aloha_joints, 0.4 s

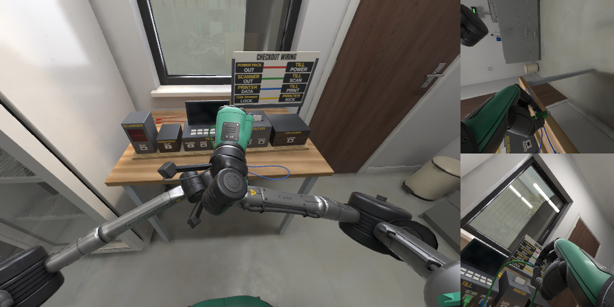R joints 56 26 -69 130 -39 -100 65, 499 -46 1074, 82 -18 -54, 53 -11 84, 0, tips 18 39 107, 20 51 109, 7 45 63, -10 43 56, -22 42 51. L joints 46 30 -63 110 -138 45 119, 480 -74 832, 74 -18 -65, 32 94 11, 0, tips 15 -35 124, 16 -55 126, 6 -44 67, -10 -40 59, -21 -40 54. Torso joints 234. Base. Head -6 34. Camera 147 -9 1292, 74 -8 -67, -10 -99 1
[0.795, 0.519, -1.106, 1.913, -2.415, 0.784, 2.070, 0.00, 0.015, -0.035, 0.124, 0.016, -0.055, 0.126, 0.006, -0.044, 0.067, -0.010, -0.040, 0.059, -0.021, -0.040, 0.054, 0.976, 0.447, -1.198, 2.275, -0.685, -1.752, 1.143, 0.00, 0.018, 0.039, 0.107, 0.020, 0.051, 0.109, 0.007, 0.045, 0.063, -0.010, 0.043, 0.056, -0.022, 0.042, 0.051, 0.234, 0.000, 0.000, 0.000, -0.101, 0.601]

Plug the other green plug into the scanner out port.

[0.854, 0.750, -1.122, 2.026, -2.252, 0.733, 1.804, 0.00, 0.016, -0.046, 0.120, 0.018, -0.044, 0.121, 0.006, -0.044, 0.063, -0.010, -0.042, 0.056, -0.021, -0.041, 0.051, 0.967, 0.448, -1.248, 2.232, -0.670, -1.662, 1.205, 0.00, 0.018, 0.049, 0.101, 0.021, 0.041, 0.101, 0.007, 0.045, 0.063, -0.010, 0.043, 0.056, -0.021, 0.041, 0.051, 0.235, 0.000, 0.000, 0.000, -0.101, 0.601]
